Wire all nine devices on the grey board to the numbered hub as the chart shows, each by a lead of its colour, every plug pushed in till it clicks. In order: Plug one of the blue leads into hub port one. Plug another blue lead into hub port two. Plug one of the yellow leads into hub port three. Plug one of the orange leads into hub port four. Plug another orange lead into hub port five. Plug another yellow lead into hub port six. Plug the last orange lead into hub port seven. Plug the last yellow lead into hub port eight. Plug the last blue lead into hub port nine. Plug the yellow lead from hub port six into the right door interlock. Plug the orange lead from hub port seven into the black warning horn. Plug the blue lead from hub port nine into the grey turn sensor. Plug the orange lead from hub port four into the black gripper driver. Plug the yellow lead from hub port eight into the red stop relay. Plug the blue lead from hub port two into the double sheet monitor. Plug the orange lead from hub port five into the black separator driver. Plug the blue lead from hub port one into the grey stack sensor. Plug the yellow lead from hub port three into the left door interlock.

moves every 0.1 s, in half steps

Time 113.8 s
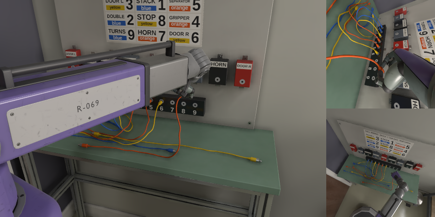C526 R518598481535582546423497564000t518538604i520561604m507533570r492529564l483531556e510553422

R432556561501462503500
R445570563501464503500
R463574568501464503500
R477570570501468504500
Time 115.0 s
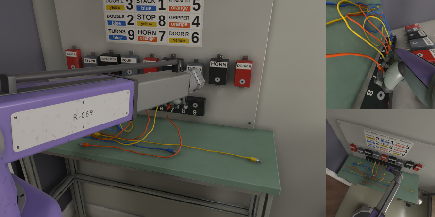C526 R507621507515582555406495534000t518537604i518561605m507533570r492529564l483531556e513574452

hold
hold
R503498503t501507496i501494497m500500501
R506498508
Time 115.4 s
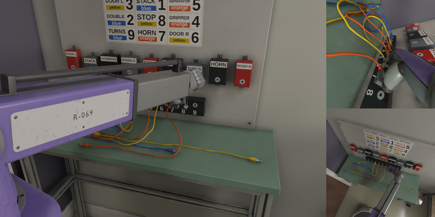C526 R507621508515582555406495534000t518537604i518561605m507533570r492529564l483531556e513574453

R507496511i501493497
R505496510m500500499
R505496510
R505498510
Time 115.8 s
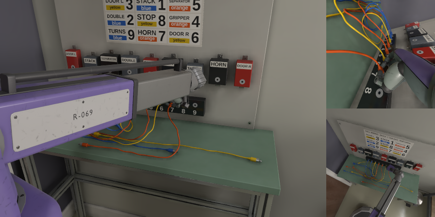C526 R508621510515582555406495534000t519537604i518561604m507533570r492529564l483531556e515574455

Rt500508495i501493496
Rt501510495i502492496
R501498503t501512494i502490495
Rt500513492i502489494
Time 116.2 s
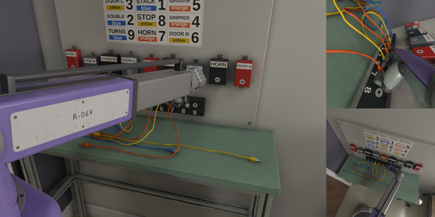C526 R509621511515582555406495534000t520537604i519560604m507532570r492529564l483531556e515574456

Rt500515491i502488493
Rt501516489i503487492
hold
hold
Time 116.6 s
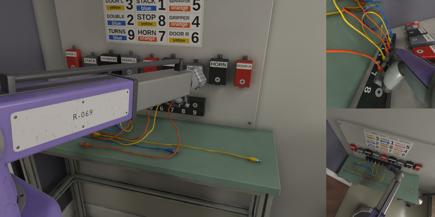C526 R509621511515582555406495534000t520537604i519560603m507532570r492529564l483531556e515574456

R501498504t501520486i503484490
R501500509i504484490
R504500512
R505500515t500521485i503484490
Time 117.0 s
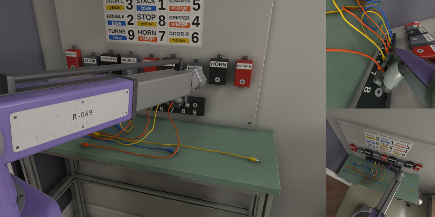C526 R509621512515582555406495533000t521537604i519559603m507532570r492529564l483531556e515575457

R507500517
R507500517
R504500512
Rt500520486i504483489
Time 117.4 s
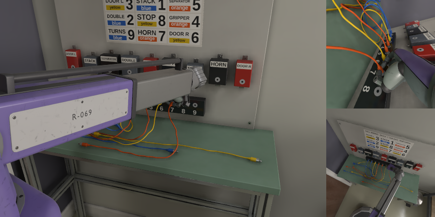C526 R509621513515582555406495533000t521537604i519559603m507532570r492529564l483531556e516575458

hold
hold
hold
hold
hold
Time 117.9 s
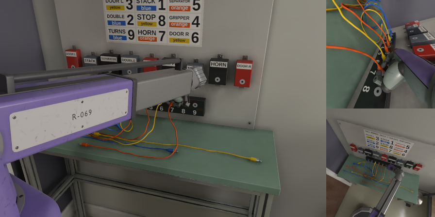C526 R509621513515582555406495533000t521537604i519559602m507532570r492529564l483531556e516575458

hold
R502500501500500500500
hold
hold
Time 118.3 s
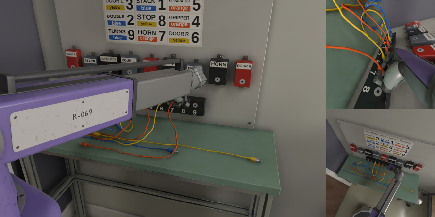C526 R509621513515582555406495533000t520537604i519559603m507532570r492529564l483531556e516575458

R501500503
R501498498
hold
hold
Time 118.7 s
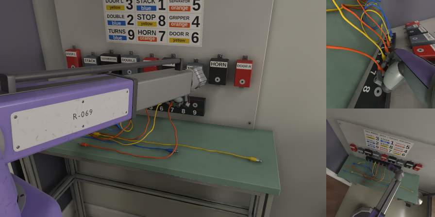C526 R509621512515582555406495533000t520537604i519559603m507532570r492529564l483531556e515574458

hold
hold
R501498498
hold
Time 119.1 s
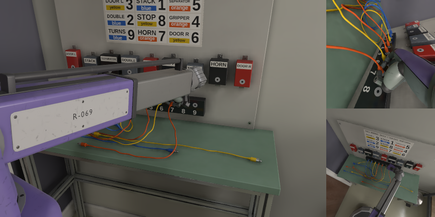C526 R509621512515582555406495533000t520537604i519559603m507532570r492529564l483531556e515574458

hold
hold
Rt500514491i502489493r500500499l500500501
Rt500503498i501497499r500500499l500500501
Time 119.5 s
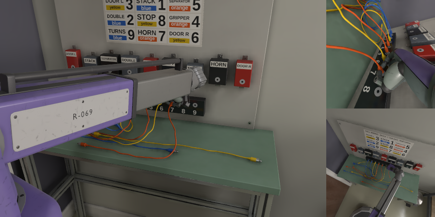C526 R509621512515582555406495533000t520537604i519559603m507532570r492529564l483531556e515574457

Rt500499500i500501500r499500500l501500500
Rr499500500l501500500
Rt500499500i500501500r500500499
Rt500499500r500500499
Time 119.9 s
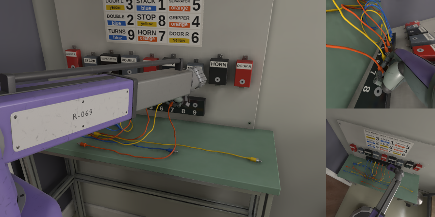C526 R509621512515582555406495533000t520535605i519561603m507532570r492528565l483531556e515574457

Rt500496501i499503501
Rt499493501i499505501m500501507r500500503l500500506
Rt498495501i498506502m500500508r500499506l499500505
Rt498498499i499503501m500502511r500502509l499501510
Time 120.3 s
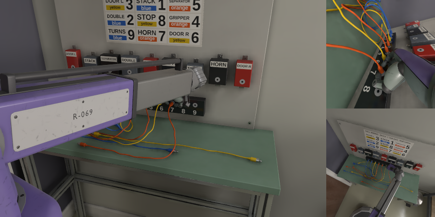C526 R509621512515582555406495533005t519529606i518567605m507533576r492528569l483531560e516574458

R500494494i500500501m500501504l500501506
R500486481500502500500m500501503r500503506l500502507
R503480463500504500500i500499500m500501503r500501503l500501506
R511476440500510500500r500501503
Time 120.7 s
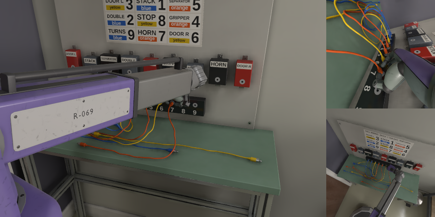C526 R510618507516582555407495535005t518530604i518566605m507534581r492531577l482532569e515573454

R522480427500520500500m500501503
R537486432500530500500m499501503
R548494443499536497500m499501503
R552500444499540497500m500501503
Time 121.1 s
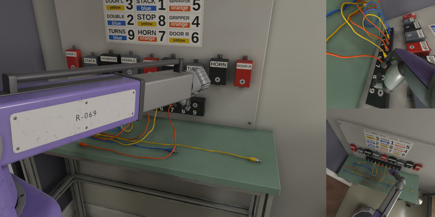C526 R518616494528582549416496555006t518530604i518566605m506535585r492531578l482532570e514570438

R553502440499540497500
R555502437499540497500m500501502
R555502437499540497500
R557502435499540497500
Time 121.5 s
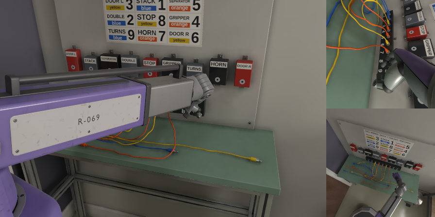C526 R530617481542582539435497576006t518530604i518566605m506536587r492531578l482532570e514570425

R560502439499540497500
R563502442499540497500
R564502444499542497500
R566500445499542497500
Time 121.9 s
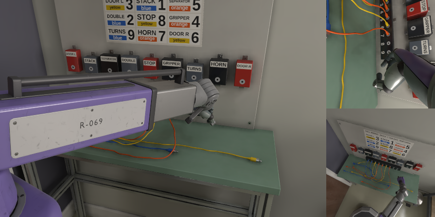C526 R543618469552582524460498592006t518530604i518566605m506536587r492531578l482532570e514571415

R568500448499540497500
R569500450499540497500
R571500451499540497500
R570502453499540497500
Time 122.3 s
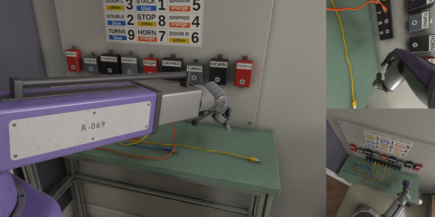C526 R558618458557582509487498599006t518530604i518566605m506536587r492531578l482532570e518571410

R569504455497540497500
R571512455497542497500
R569520457498542495500
R564534459499540496500
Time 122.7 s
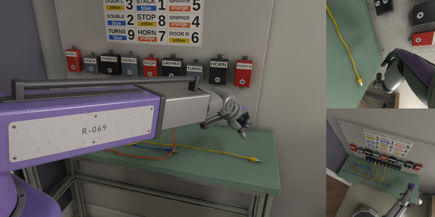C526 R572622448558581491516499599006t518530604i518566605m506536587r492531578l482532570e523573408

R553544466499538497500
R538552476499532497500
R524552485499522497500
R511546493498512499500
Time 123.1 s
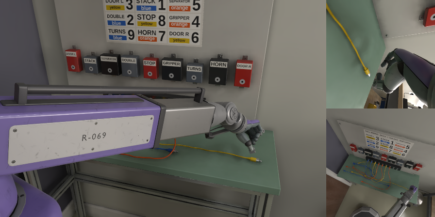C526 R579632443556580480535499594006t518530604i518566605m506536587r492531578l482532570e526582410

R503534497498504499500
R501518498
hold
hold
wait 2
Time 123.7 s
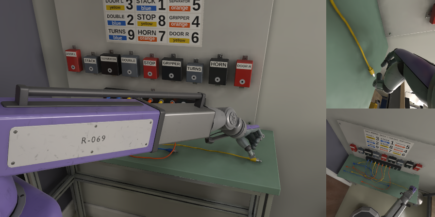C526 R580636443556580479536500593006t518530604i518566605m506536587r492531578l482532570e527586411

R501510496500508500500
R502524494500516500500
R502532494500514500500
R501532496
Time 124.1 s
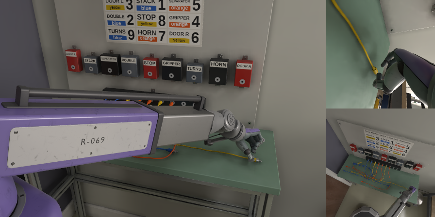C526 R580640442554580474543500591006t518530604i518566605m506536587r492531578l482532570e526590412

R499528496
R499520497
hold
R499504497
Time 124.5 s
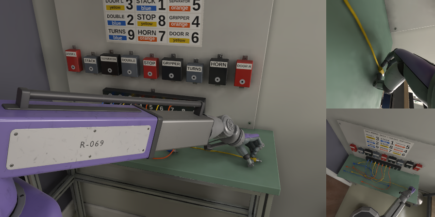C526 R580644442554580474543500590006t518530604i518566605m506536587r492531578l482532570e526594412

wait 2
Rt500503500i501497500
Rt500505500i501495500
hold
Ri501495499
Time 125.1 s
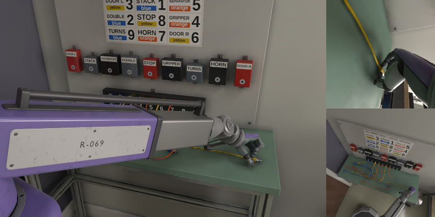C526 R580644442554580475543499590001t518534604i518565605m506536587r492531578l482532570e526594412

Ri501495499
Rt500501500i501495499
Rt500501500i501495499
Rt500502500
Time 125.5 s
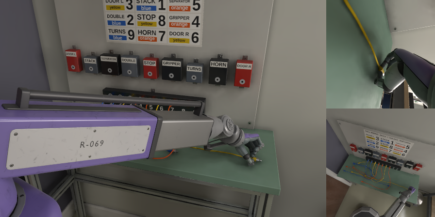C526 R580644442554580475543499590000t518535604i518562604m506536587r492531578l482532570e526594412

Rt500500499i500498499
Rt501504497i501494497m500499497r500499496l501500498
Rt501508495i502491495m500498496l501499496
Ri502490495m500498496r500499496
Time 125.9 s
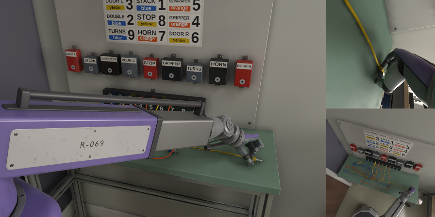C526 R580644442554580475543500590000t518536603i519560603m506535584r492531575l483531567e526594412

Rt501509495m500498496r500499496l501499496
Rm500498496r500499496l501500496
Ri502491496m500499496r500499496
Rt501509495m500499496r500499496l501500496
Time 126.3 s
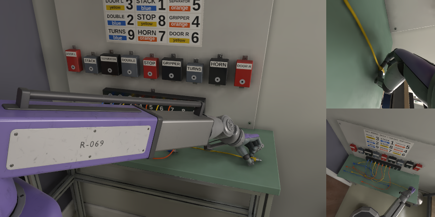C526 R580644442554580474543500590000t518537603i519560603m506533579r492529571l483531562e526594412

Rm500499496r500499496l501500496
Rm500499496r500499496l501500496
R496502499m500499496r500499496l500500497
R483494505m501499496r500500496
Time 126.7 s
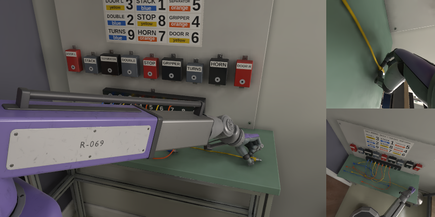C526 R580644442554580474543500590000t518537603i520560603m507532574r492528567l483531558e526594412

R465484515
R437484528t501508496i500492496m500500497r500500497
R411492540t501504498i500496498
R396498548t501503498i500497499m500501498r499500498
